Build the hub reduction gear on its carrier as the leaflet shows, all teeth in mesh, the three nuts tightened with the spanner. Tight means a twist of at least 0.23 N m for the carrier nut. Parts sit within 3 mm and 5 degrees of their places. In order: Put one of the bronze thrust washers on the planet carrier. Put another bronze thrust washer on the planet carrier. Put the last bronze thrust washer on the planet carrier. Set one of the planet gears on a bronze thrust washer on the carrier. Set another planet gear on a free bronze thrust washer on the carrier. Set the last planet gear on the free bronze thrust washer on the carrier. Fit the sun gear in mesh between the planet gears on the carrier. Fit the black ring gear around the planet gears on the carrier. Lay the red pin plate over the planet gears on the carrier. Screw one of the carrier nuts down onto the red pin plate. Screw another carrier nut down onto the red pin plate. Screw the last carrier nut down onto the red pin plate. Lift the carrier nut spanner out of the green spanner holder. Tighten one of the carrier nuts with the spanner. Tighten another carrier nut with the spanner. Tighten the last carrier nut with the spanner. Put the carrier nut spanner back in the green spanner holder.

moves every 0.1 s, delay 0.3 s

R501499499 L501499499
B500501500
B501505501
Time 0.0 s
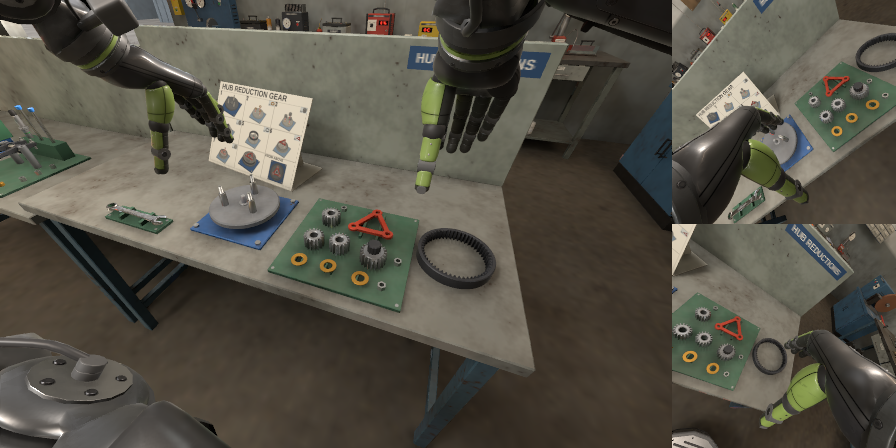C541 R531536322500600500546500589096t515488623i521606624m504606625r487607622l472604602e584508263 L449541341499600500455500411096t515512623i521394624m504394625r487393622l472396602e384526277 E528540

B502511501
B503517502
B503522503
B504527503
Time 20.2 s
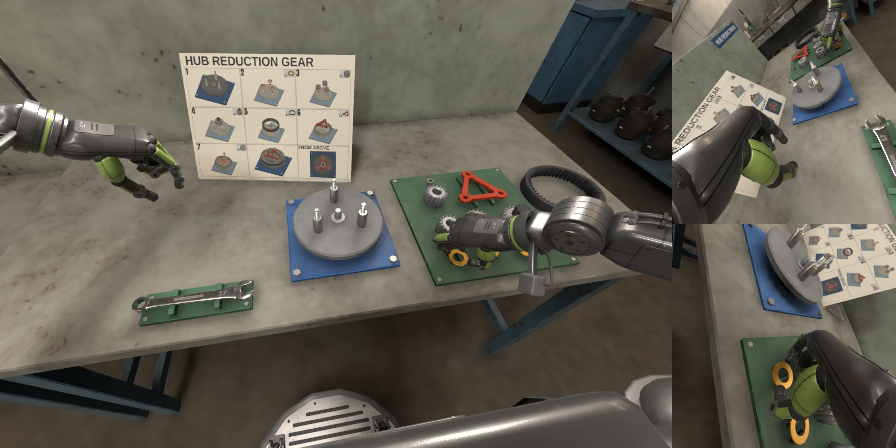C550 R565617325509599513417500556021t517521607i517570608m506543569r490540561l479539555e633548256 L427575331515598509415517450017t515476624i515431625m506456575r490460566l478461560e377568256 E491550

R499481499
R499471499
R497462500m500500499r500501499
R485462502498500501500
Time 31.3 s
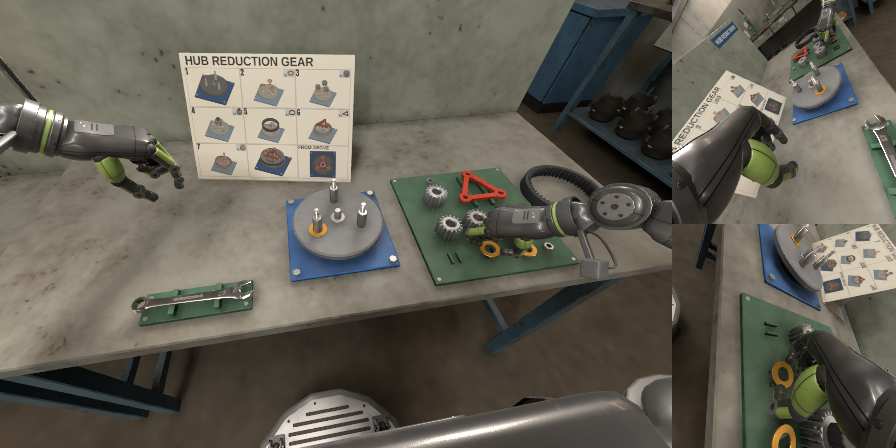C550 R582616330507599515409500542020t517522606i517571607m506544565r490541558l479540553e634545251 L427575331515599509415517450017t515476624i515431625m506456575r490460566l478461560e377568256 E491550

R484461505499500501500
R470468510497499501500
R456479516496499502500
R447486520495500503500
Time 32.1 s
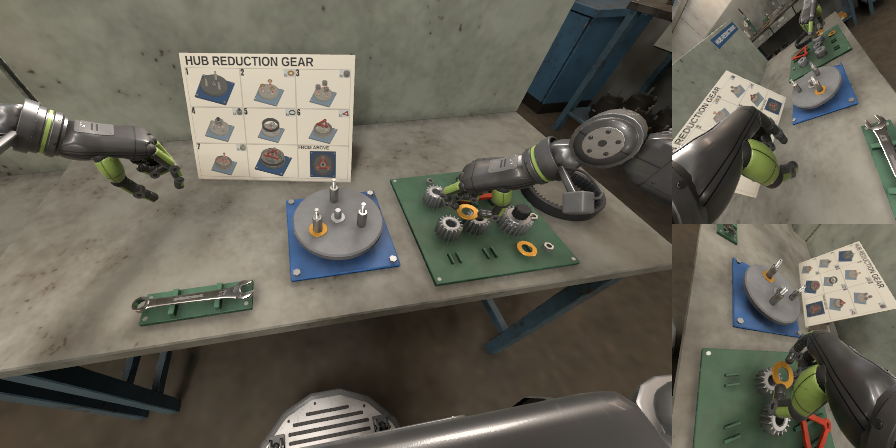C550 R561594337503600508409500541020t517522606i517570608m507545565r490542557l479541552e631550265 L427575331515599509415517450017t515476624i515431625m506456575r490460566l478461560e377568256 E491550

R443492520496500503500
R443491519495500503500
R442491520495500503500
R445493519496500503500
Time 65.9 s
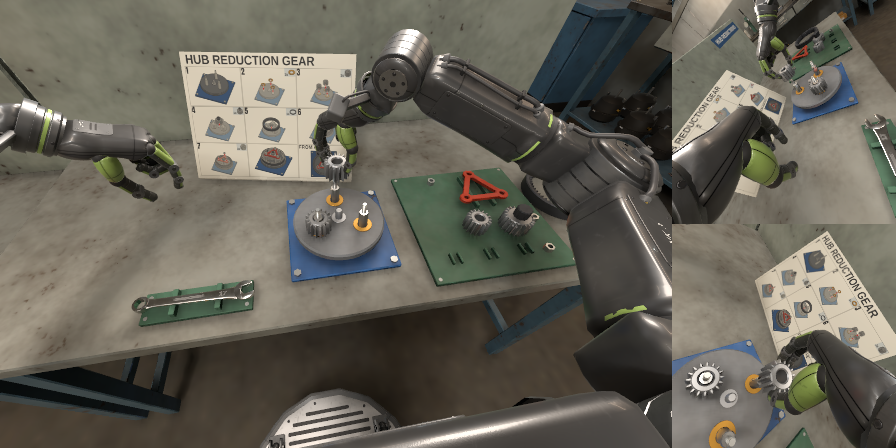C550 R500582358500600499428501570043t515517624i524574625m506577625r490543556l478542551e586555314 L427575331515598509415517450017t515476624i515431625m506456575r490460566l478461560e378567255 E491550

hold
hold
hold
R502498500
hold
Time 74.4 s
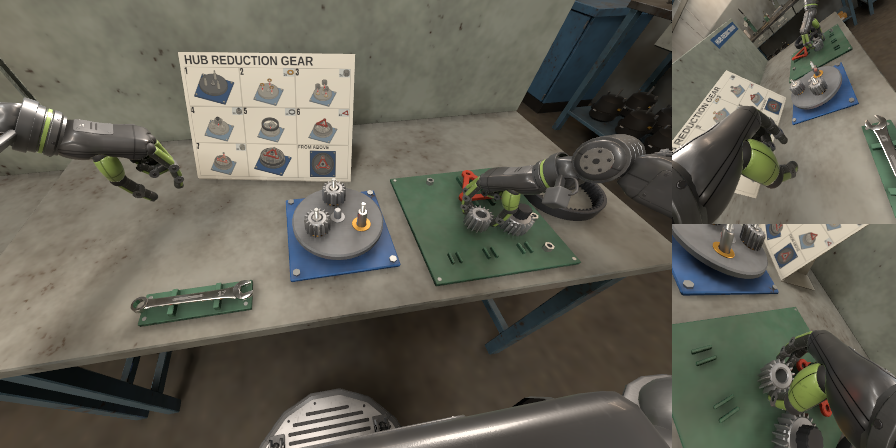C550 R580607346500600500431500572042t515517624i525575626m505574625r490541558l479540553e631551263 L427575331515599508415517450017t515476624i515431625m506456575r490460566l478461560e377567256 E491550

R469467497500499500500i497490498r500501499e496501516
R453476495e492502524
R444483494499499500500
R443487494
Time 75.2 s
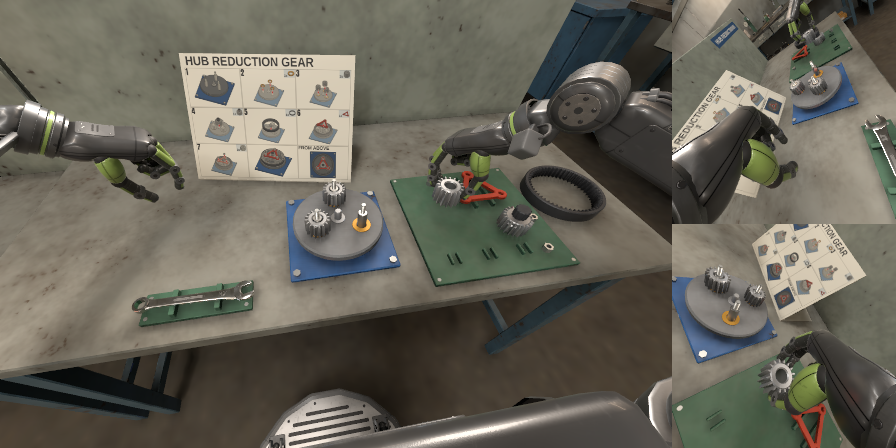C550 R552584344500600499430501571042t515517624i525575626m505574625r490543556l478541551e626553277 L427575331515599508415517450017t515476624i515431625m506456575r490460566l478461560e377568256 E491550

R448493494e467500536
R454497494500499500500e468500531
R466503495
R479509497
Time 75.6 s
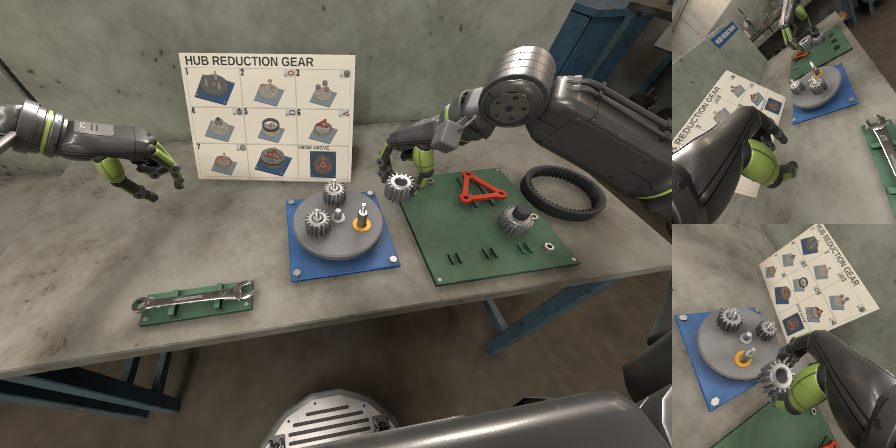C550 R530580342500600500429500571042t515517624i525575626m505574625r490543556l478541551e614555294 L427575331515599509415517450017t515476624i515431625m506456575r490460566l478461560e377568256 E491550

R491506498
hold
hold
hold
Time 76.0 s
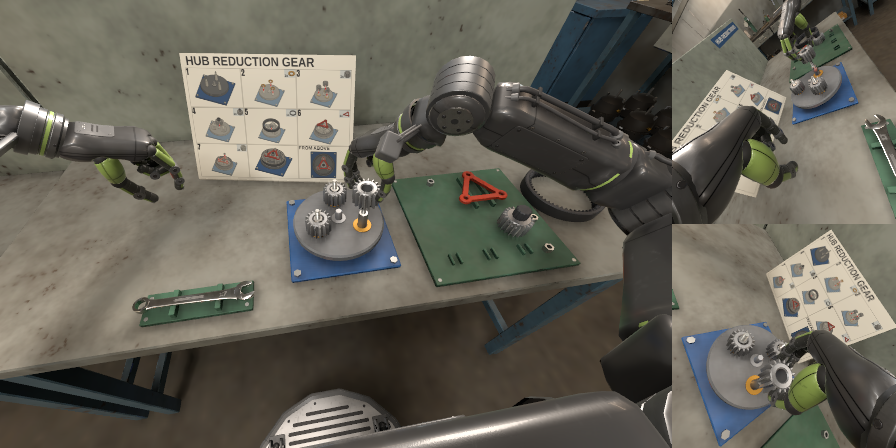C550 R514583340500600499429500570042t515517624i525575626m505574625r490543556l478541551e603556304 L427575331515598508415517450017t515476624i515431625m506456575r490460566l478461560e378568255 E491550

hold
hold
R501499499
R502499499
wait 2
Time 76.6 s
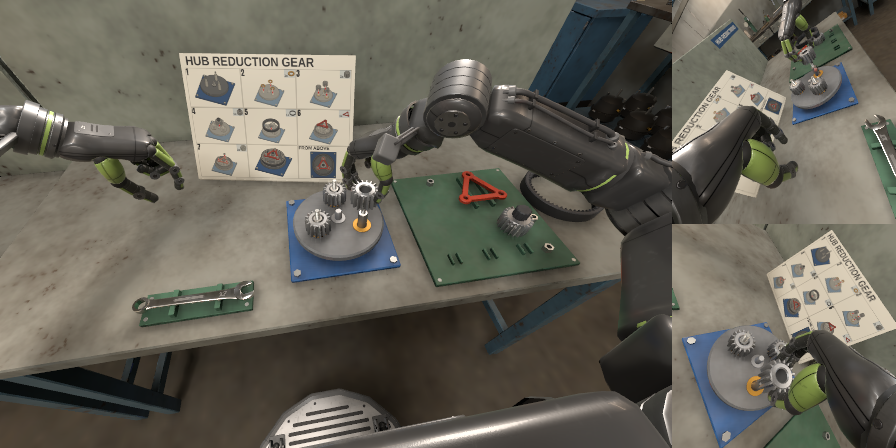C550 R514583340500600500429500570042t515517624i525575626m505574625r490543556l478541551e603557304 L427575331515598509415517450017t515476624i515431625m506456575r490460566l478461560e377568255 E491550

hold
R500500500
R500504500
R500511499
R501517498
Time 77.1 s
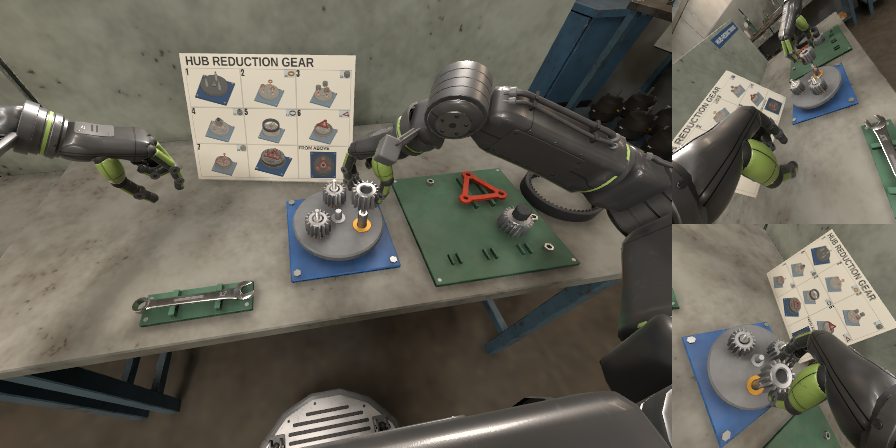C550 R515583340500600500429500570042t515517624i525575626m505574625r490543556l478541551e603557304 L427575331515598509415517450017t515476624i515431625m506456575r490460566l478461560e377568255 E491550

R501515499
R500507499
R500504499500501500500
R500505499
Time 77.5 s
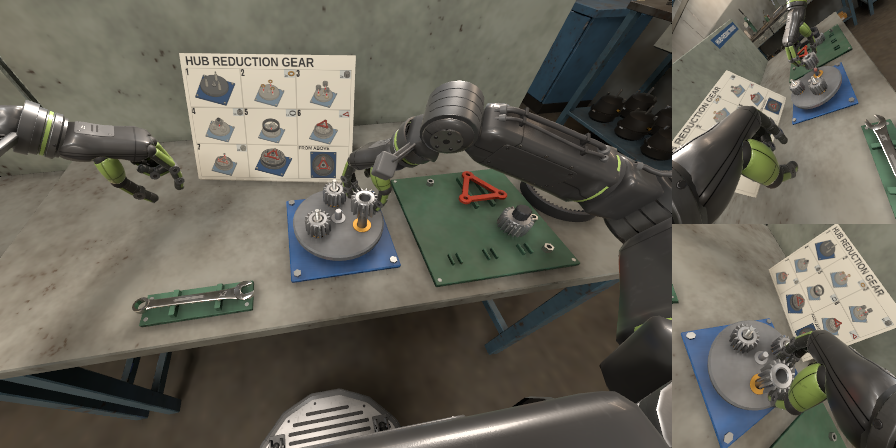C550 R515590340500600500429500570042t515517624i525575626m505574625r490543556l478541551e604559303 L427575331515598509415517450017t515476624i515431625m506456575r490460566l478461560e377568255 E491550

R500509499
R501513499
R501513499
R501510499
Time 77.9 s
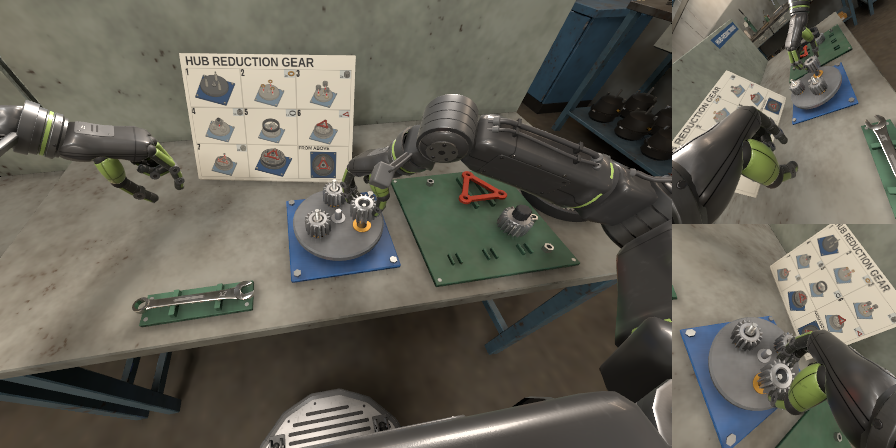C550 R514593340500600499429500570042t515517624i525575626m505574625r490543556l478541551e604561303 L427575331515598509415517450017t515476624i515431625m506456575r490460566l478461560e377568256 E491550

R500507499
R500503499
hold
hold
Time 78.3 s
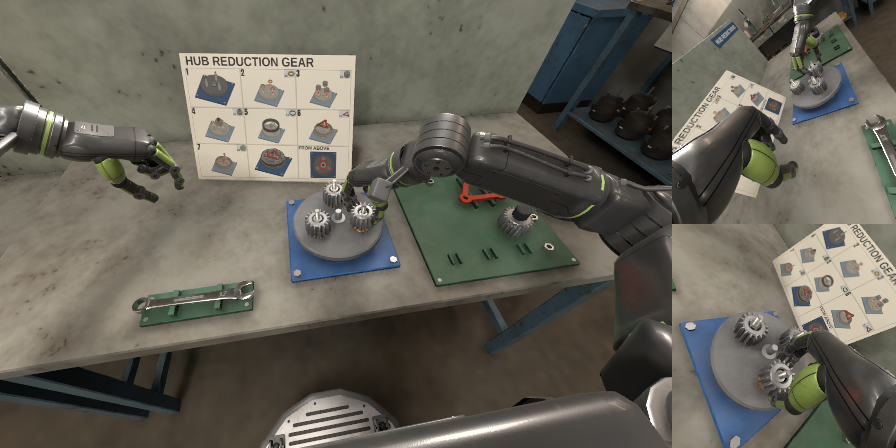C550 R515599340500600499429500570042t515517624i525575626m505574625r490543556l478541551e604564302 L427575331515598509415517450017t515476624i515431625m506456575r490460566l478461560e377568255 E491550

hold
R501499499t501510499i499495499m501495499
R501498499t499500500i500499500m500499500
Rt500498500i500502500m500502500
R500495499t500496500i500504500m500504500
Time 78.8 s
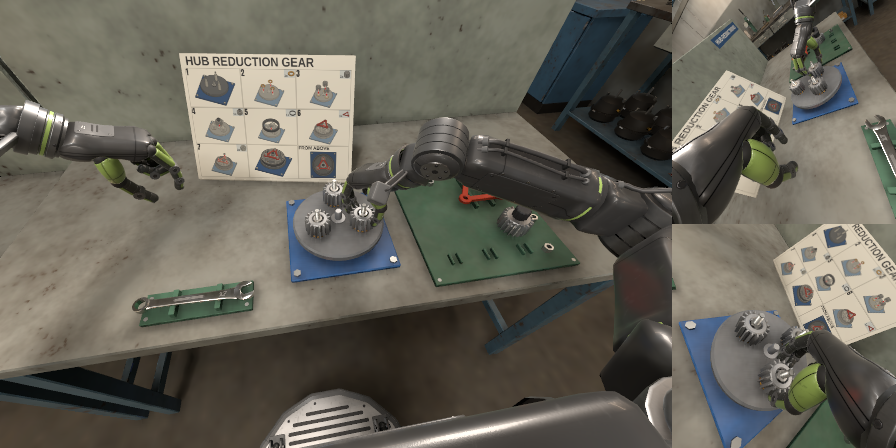C550 R514600340500600499429500570042t515517624i525575626m505574625r490543556l478541551e604564302 L427575331515598509415517450017t515476624i515431625m506456575r490460566l478461560e377568256 E491550

R500484499t500493500i499509500m500509500r500499502l500499501
R501472499m501509500r500497503l500498505
R507466500500499500500t500497500i499504500m501505500r500498506
R516467500t500506500i499496500m501495500r500499508l501499507
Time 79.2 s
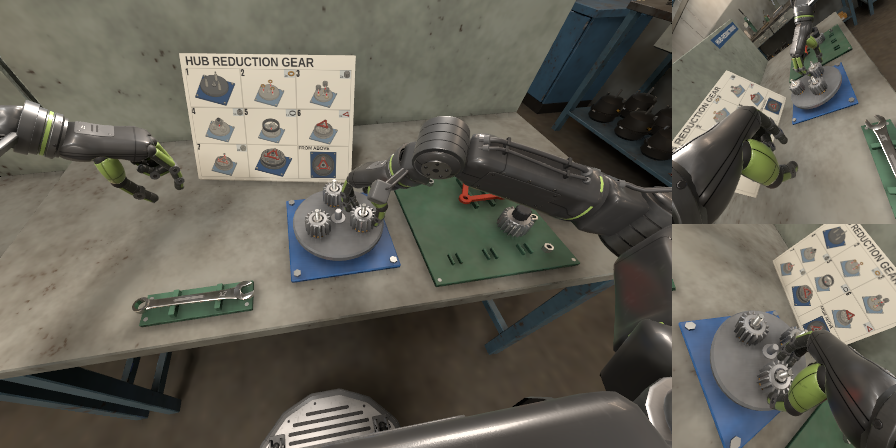C550 R515598340500600499429500571050t515513625i525579626m505578626r490542556l478541551e604564302 L427575331515598509415517450017t515476624i515431625m506456575r490460566l478461560e377568256 E491550

R535479501500498500500t500506500i499491500m501495500
R552492503500497500500t500505500i500495500m500495500
R561502504499496500500t500504500i500495500m500495500
R564507504499496500500
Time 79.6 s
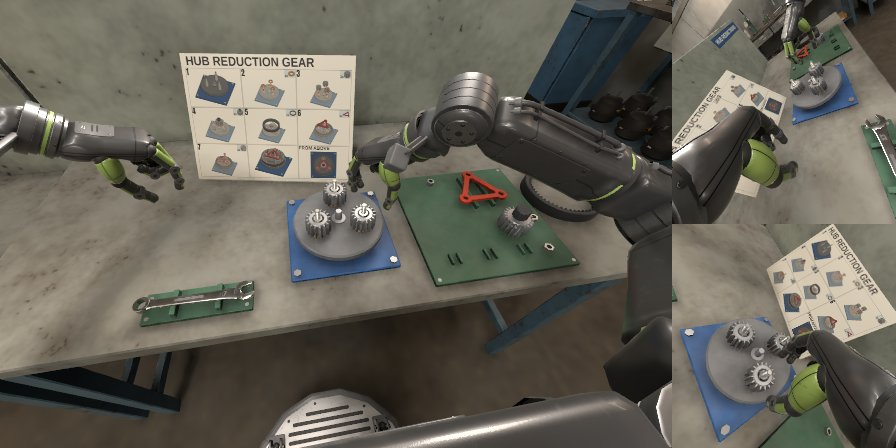C550 R519585341500600500428500570055t515512625i524582626m506581626r490540564l478539557e606559302 L427575331515598509415517450017t515476624i515431625m506456575r490460566l478461560e378568256 E491550

R564508504500497500500t500501499i500497499m500498499
R564508504500497500500t501508499i500495499m500496499r500500499l500500499
R563508504500496500500t500501500i500500499m500500499r500500501l500500501
R564508504500496500500i500501500
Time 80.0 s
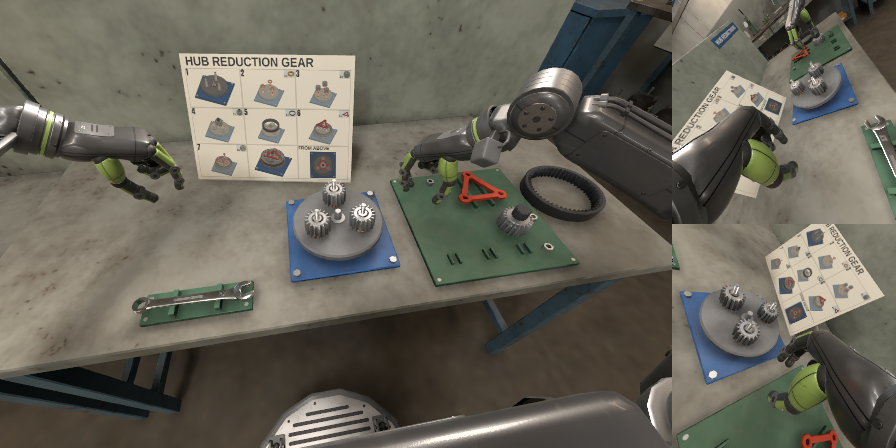C550 R546587343500600499425500566044t515517625i524576626m506576626r490540566l479539559e620556286 L427575331515598509415517450017t515476624i515431625m506456575r490460566l478461560e377568256 E491550

R563508504500496499500m500502500r500500501l500500501
R562508504500496499500
R559509504500496500500
R554510503501497500500
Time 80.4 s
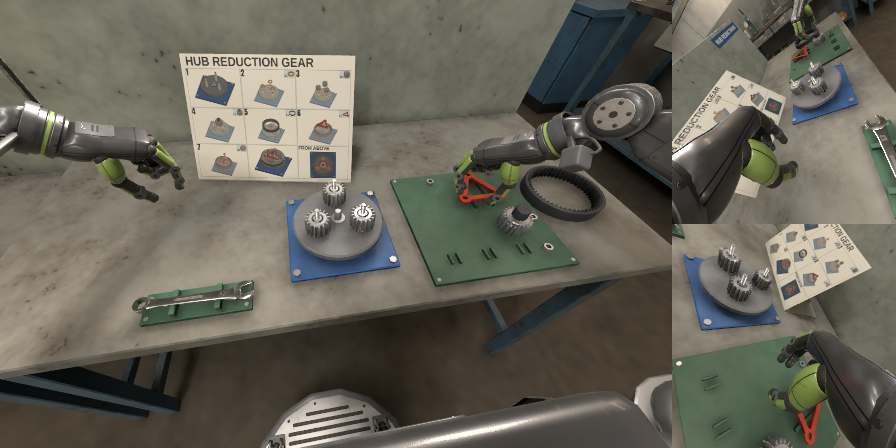C550 R573590345499600499421500562041t515519624i524575625m506575625r490540566l479539560e629552269 L427575331515598509415517450017t515476624i515431625m506456575r490460566l478461560e377568256 E491550

R540513502501498499500
R526514501500498499500
R512508500
hold
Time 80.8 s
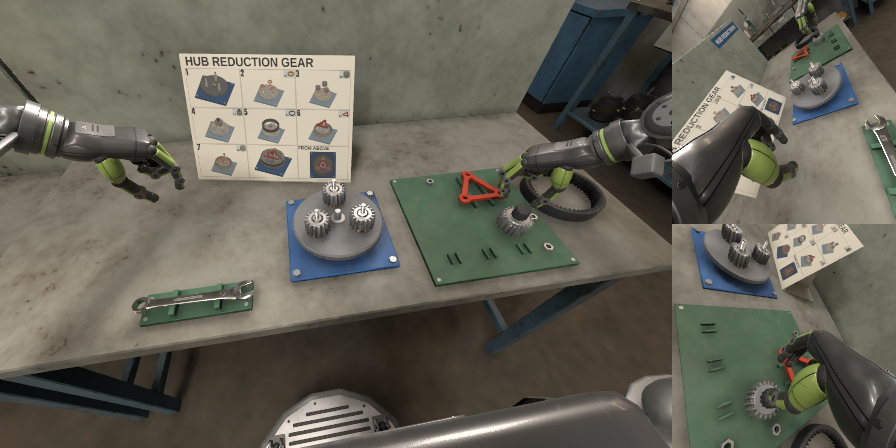C550 R598595348499600500419500558042t515518624i524575625m506576625r490540566l478539560e631550263 L427575331515599509415517450017t515476624i515431625m506456575r490460566l478461560e377568256 E491550

hold
hold
hold
hold
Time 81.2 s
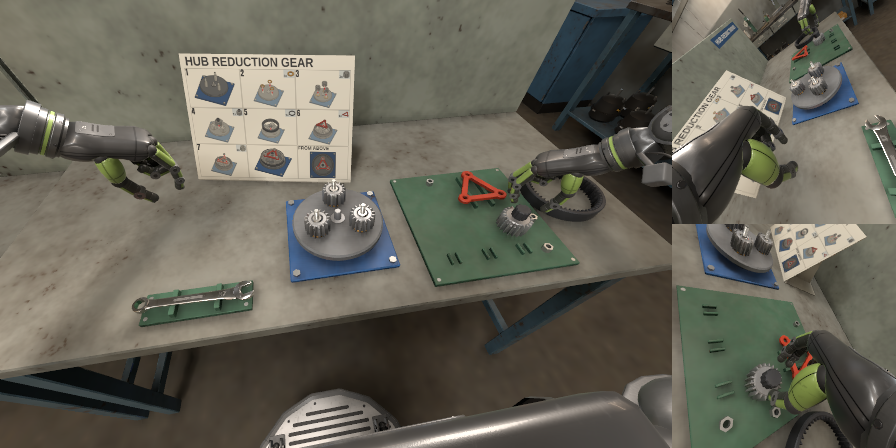C550 R603598348499600499418500557042t515518624i524575625m506576625r490540566l478539560e631550263 L427575331515599509415517450017t515476624i515431625m506456575r490460566l478461560e377568256 E491550

R499498499
R498498499
hold
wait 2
R500509499
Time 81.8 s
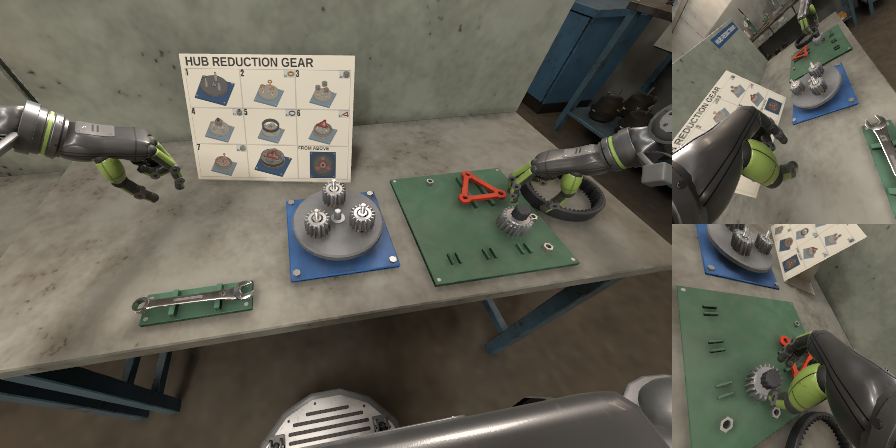C550 R603598348500600499418500557042t515518624i524575625m506576625r490540566l478539560e631550263 L427575331515599509415517450017t515476624i515431625m506456575r490460566l478461560e377568256 E491550

R500519499500501499500
R500519499
R500513499
R500506499501500500500
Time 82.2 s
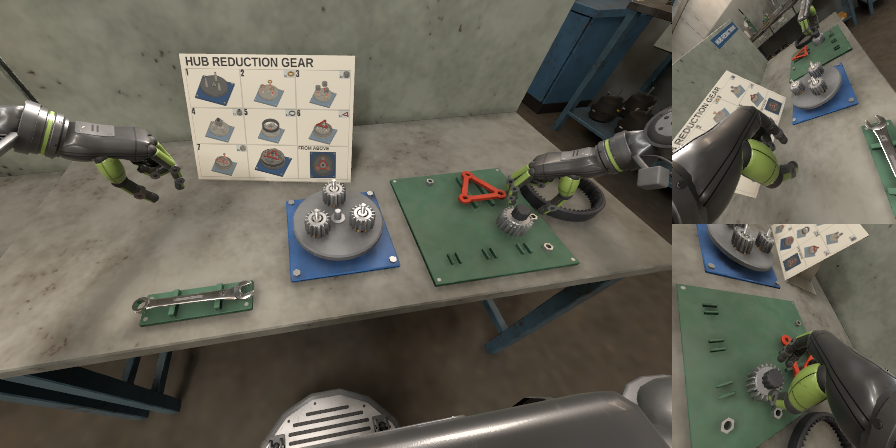C550 R603601348500600499418500557042t515518624i524575625m506576625r490540566l478539560e631551263 L427575331515599509415517450017t515476624i515431625m506456575r490460566l478461560e377568256 E491550

hold
hold
Rt500506500i500496500m500496500
hold
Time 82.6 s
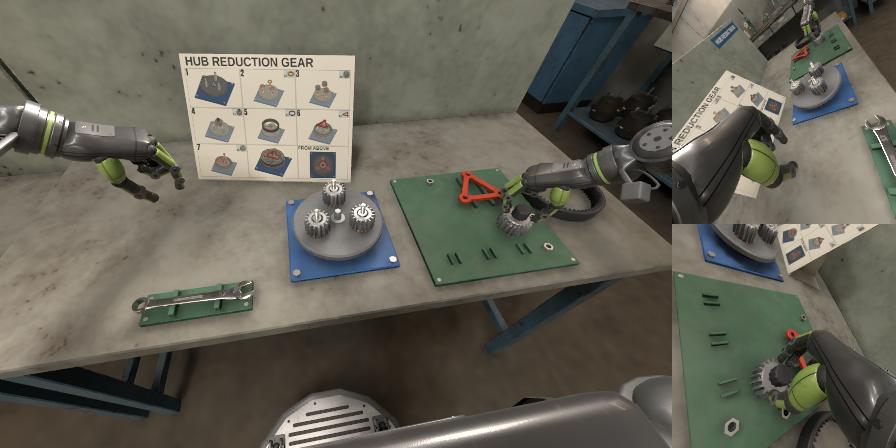C550 R603606348501600500418501557042t515518624i524575625m506576625r490540566l478539560e631551263 L427575331515599509415517450017t515476624i515431625m506456575r490460566l478461560e377568256 E491550

Ri500496500m500496500
Rt500505500i500496500m500496500
Rt500504500i500496500m500496500
Rt500504500i500496500m500496500
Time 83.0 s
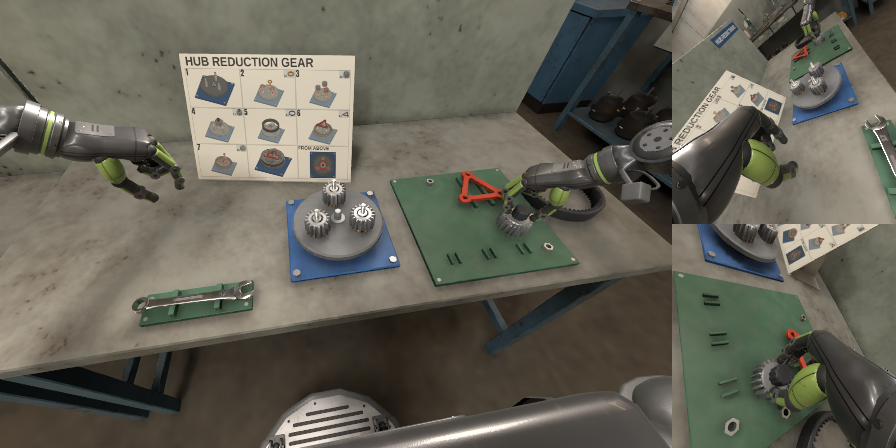C550 R603606348501600500418501557034t515523625i524572625m506572625r490540566l478539560e631551263 L427575331515599509415517450017t515476624i515431625m506456575r490460566l478461560e377568256 E491550

Rt500500499i500496500m500496500
Ri500501500m500496500
Rt501514496i499494498m500496498r500500499l501500499
Rt503528491i498488496m500490496r500500497l501500497
Rt503530490i498487496m500489495
Rt503525492m500490496r500500497l501500497
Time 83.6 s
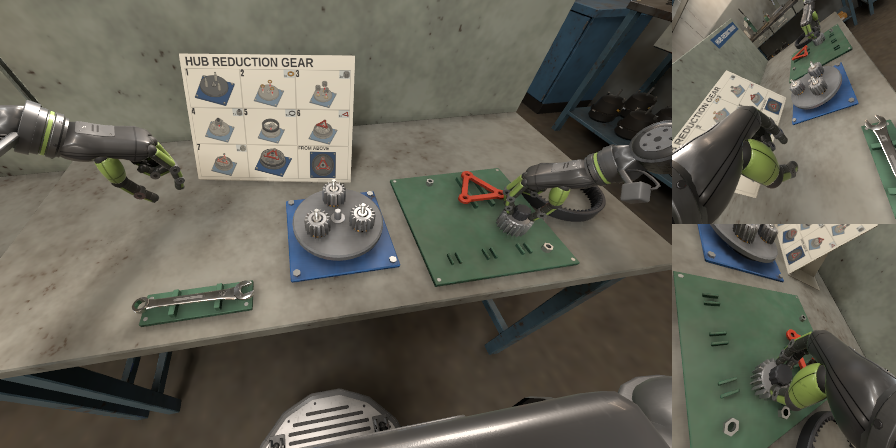C550 R603606348501600500418501557027t515525624i524568625m506567625r490540566l478539560e631551263 L427575331515599509415517450017t515476624i515431625m506456575r490460566l478461560e377568256 E491550

Rr500500497l501500497
Rt503525492m499489496r500500497
Rt503526491r500500497l500500498
R499497499i499487496r500500497l500500498
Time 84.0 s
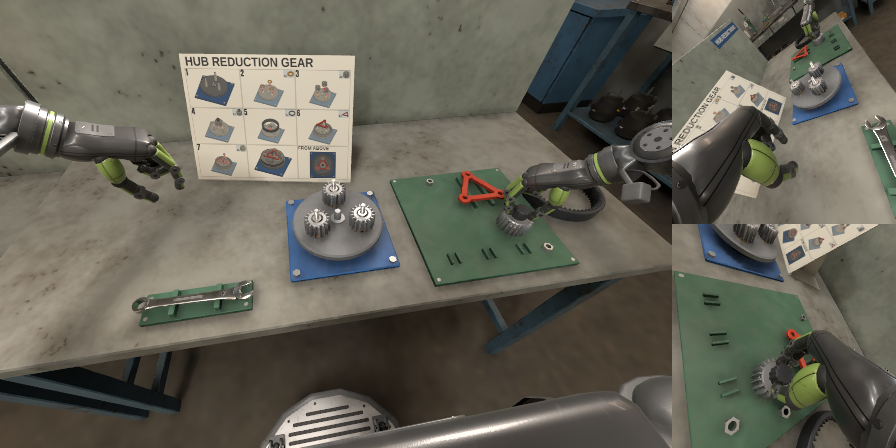C550 R603606348501600500418501557024t515528624i523567625m506567625r490540563l479539557e631551263 L427575331515599509415517450017t515476624i515431625m506456575r490460566l478461560e377568256 E491550

R499491499t504529489i498486496m500487495l500500498
R499482499t504532487i498484495m500486494r500501497l500501498
R499468499t504534486i497483495m500484493
R498457499t504533486i498482494l500501499
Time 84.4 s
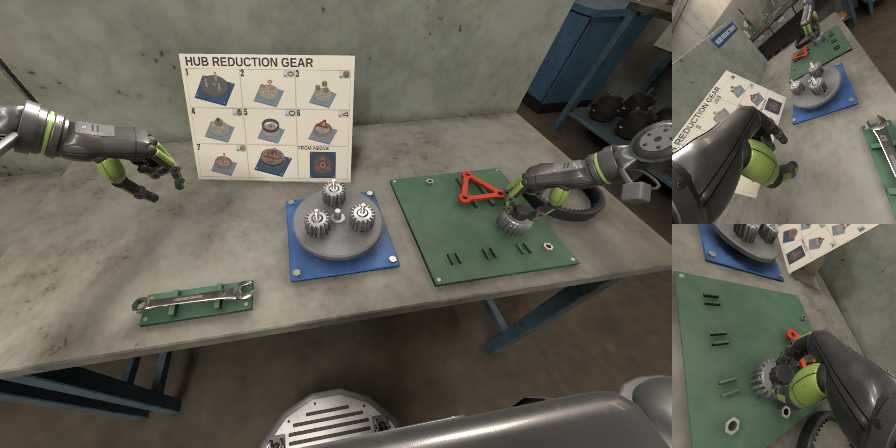C550 R603606348501600500418501557024t515528624i524567625m505567625r490540560l479539554e631551263 L427575331515599509415517450017t515476624i515431625m506456575r490460566l478461560e377568256 E491550

R492452498r499501499l500501499
R482456498
R465468499
R450478499r500502499l500501499
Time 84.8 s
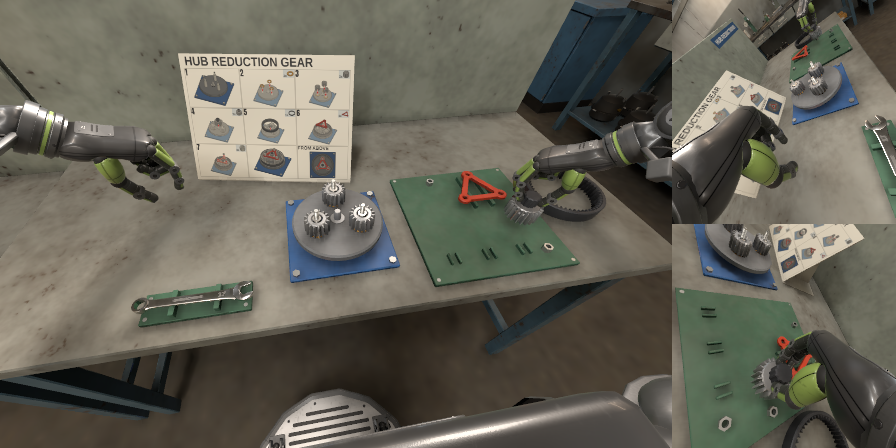C550 R602593348501600500418501558023t515529624i524567625m506567625r490541557l479540552e631550262 L426575331515599509415517450017t515476624i515431625m506456575r490460566l478461560e377568255 E491550

R441485498500501500500e495502516 Le500500501
R439487497
R439489496
R439490497500501501500
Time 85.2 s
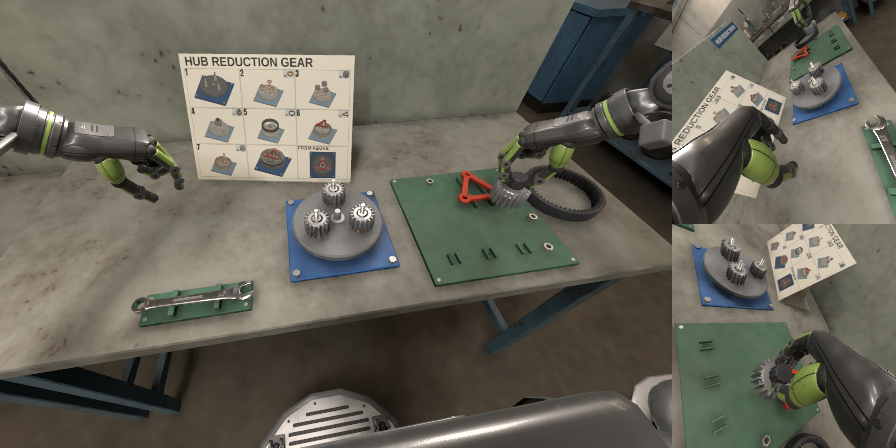C550 R586582347501600500418501558022t516529624i525567625m506567625r490542556l478541551e630551266 L426575331515599508415517450017t515476624i515431625m506456575r490460566l478461560e377568256 E491550

R439490498
R439489498
R440490497
R440489497e473500537
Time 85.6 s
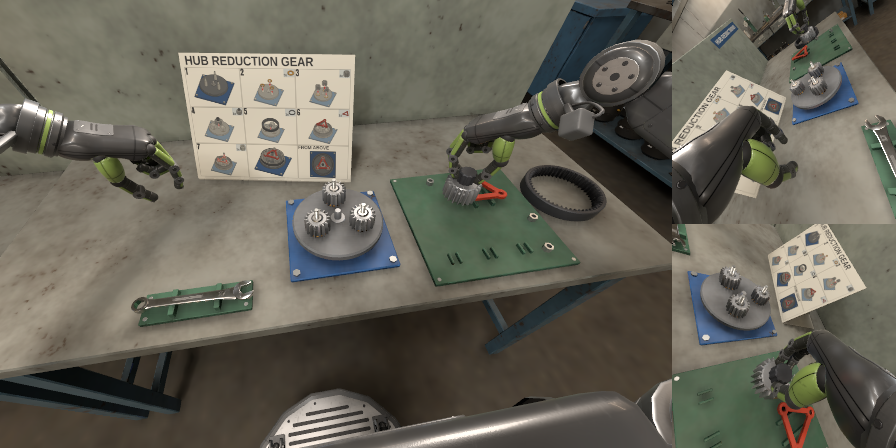C550 R563579346501600499419501559022t516529624i525567625m506567625r490543556l478542551e626552277 L427575331515599509415517450017t515476624i515431625m506456575r490460566l478461560e377567256 E491550

R439489497500501500500e467497539
R439490497e463497538
R441492497500501501500e460497535
R445495497501501501500e460498530
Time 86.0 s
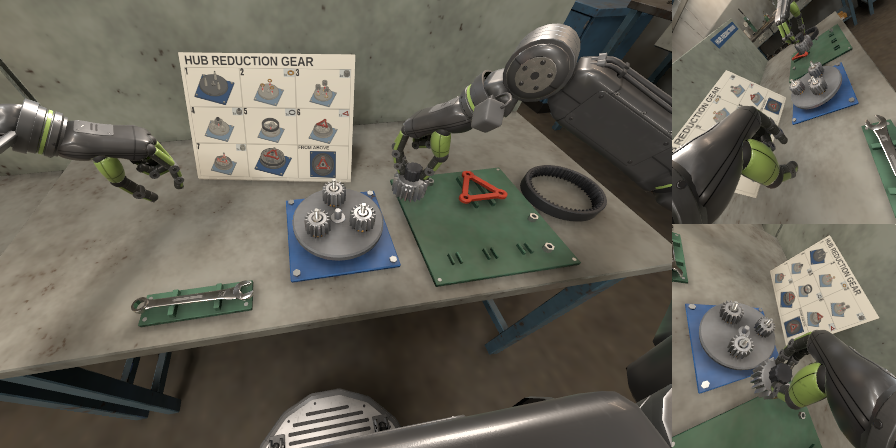C550 R533576345500600499419501559022t516529624i525567625m506567625r490543556l478542551e615554293 L427575331515599508415517450017t515476624i515431625m506456575r490460566l478461560e377567255 E491550

R455502497e467501522
R467508498e474503515
R482516498e486509507
R494519498e496511501
